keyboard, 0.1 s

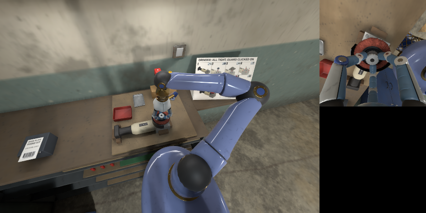R 10 557 376, -1 100 0, 15 0 -99, 28, tips 0 -24 146, 18 12 147, -17 11 146. Base. Head -14 52. Camera 694, 0 78 62, 100 0 0

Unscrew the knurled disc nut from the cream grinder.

> e11 thumb 0 -3 1 index 3 3 2 middle -3 1 1
